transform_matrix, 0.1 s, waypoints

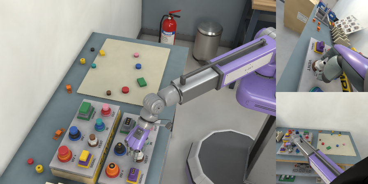R 457 610 55, 0 -1 -100, 26 97 -1, 23, tips 15 18 122, 15 76 123, 7 36 87, -8 32 78, -18 32 70. Base. Camera 230 1204 1086, 25 -64 -72, -93 -38 1
matrix: -0.967 0.256 0.000 0.457 0.256 0.967 -0.014 0.610 -0.003 -0.013 -1.000 0.055; gripper: 0.023; thumb: 0.015 0.018 0.122; index: 0.015 0.076 0.123; middle: 0.007 0.036 0.087; ring: -0.008 0.032 0.078; little: -0.018 0.032 0.070
base: 0.000 0.000 0.000

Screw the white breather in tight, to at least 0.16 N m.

matrix: -0.938 -0.346 -0.002 0.457 -0.346 0.938 -0.003 0.611 0.003 -0.002 -1.000 0.055; gripper: 0.016; thumb: 0.015 0.022 0.122; index: 0.015 0.067 0.123; ring: -0.009 0.031 0.077; little: -0.017 0.033 0.071
